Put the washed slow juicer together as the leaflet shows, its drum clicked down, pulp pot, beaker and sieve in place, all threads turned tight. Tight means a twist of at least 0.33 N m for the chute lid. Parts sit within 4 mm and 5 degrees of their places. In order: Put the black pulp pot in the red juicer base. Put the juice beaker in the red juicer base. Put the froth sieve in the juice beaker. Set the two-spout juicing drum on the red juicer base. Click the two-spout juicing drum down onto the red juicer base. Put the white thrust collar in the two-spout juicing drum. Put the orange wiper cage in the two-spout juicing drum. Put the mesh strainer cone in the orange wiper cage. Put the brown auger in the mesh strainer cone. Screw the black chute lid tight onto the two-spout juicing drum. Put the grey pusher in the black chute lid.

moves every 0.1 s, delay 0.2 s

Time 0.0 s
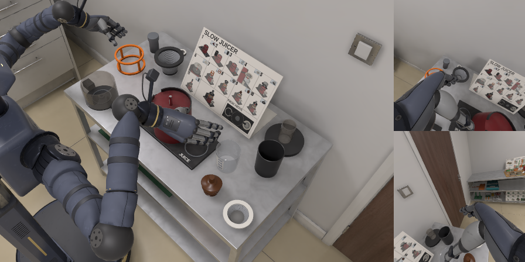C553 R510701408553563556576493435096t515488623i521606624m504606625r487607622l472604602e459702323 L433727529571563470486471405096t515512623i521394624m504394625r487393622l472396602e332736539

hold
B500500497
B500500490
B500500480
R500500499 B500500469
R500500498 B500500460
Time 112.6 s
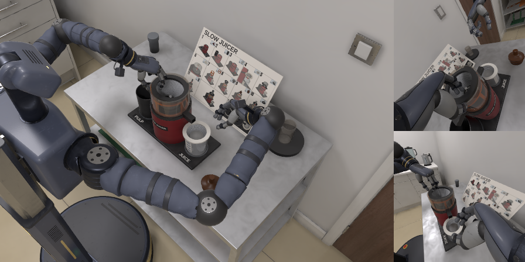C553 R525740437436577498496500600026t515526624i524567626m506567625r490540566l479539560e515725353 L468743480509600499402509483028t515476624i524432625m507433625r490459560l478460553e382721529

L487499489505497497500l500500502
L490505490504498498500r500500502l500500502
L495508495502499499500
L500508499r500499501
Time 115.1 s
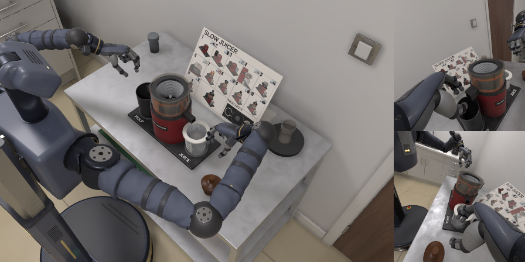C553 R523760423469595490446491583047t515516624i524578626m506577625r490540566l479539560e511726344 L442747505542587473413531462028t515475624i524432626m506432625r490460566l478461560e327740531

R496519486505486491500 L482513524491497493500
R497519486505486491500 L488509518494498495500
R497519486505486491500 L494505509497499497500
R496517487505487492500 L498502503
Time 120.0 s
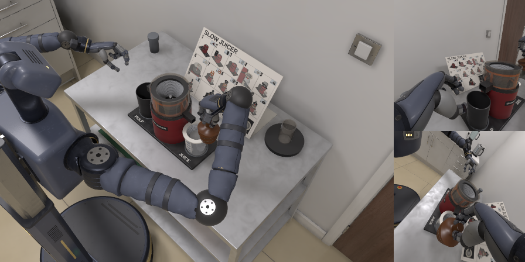C553 R517742438500600500436500577013t516532624i525559625m506562625r490542556l478542550e516724354 L431755520557572460421535450028t515475624i524432626m506432625r490460566l478461560e305739521

R479466537501513500500
R472474538500513500500
R467482539500513500500e502483531
R463490539500513500500e500483532
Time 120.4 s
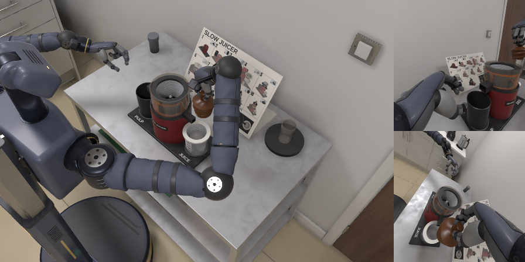C553 R512724452500600500452500588013t516532624i525559625m506562625r490542556l478542550e520718370 L431755520557572460421535450028t515475624i524432626m506432625r490460566l478461560e305739521

R460495537501512500500
R460498535501511500500
R462500532501511500500
R470503525500509500500
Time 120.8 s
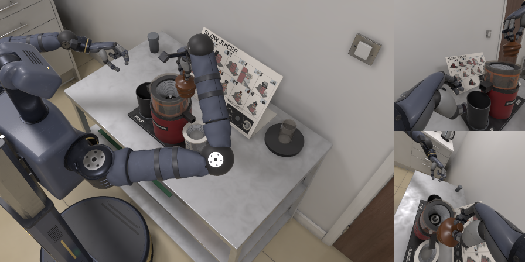C553 R495717471500600499471501596013t516532624i525559625m506562625r490542556l478542550e520712385 L431755520557572460421535450028t515475624i524432626m506432625r490460566l478461560e305739521

R482510515500505500500
R492511506
R498506501
R500500500501500500500
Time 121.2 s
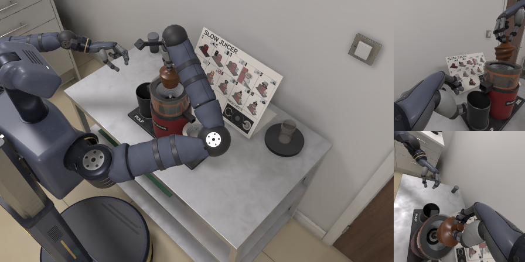C553 R482719482500600499484501599013t516532624i525559625m506562625r490542556l478542550e519709396 L431755520557572460421535450028t515475624i524432626m506432625r490460566l478461560e305739521

hold
hold
R499508498501500500500
R500519497
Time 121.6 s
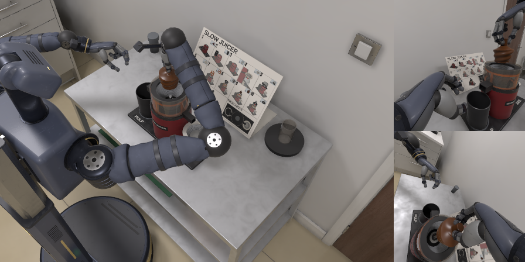C553 R482721483500600500484500599013t516532624i525559625m506562625r490542556l478542550e519710396 L431755520557572460421535450028t515475624i524432626m506432625r490460566l478461560e305739521

R500526497501500499500e503510490
R500527499
R499523500501500500500
R499518500t503520493r500501500
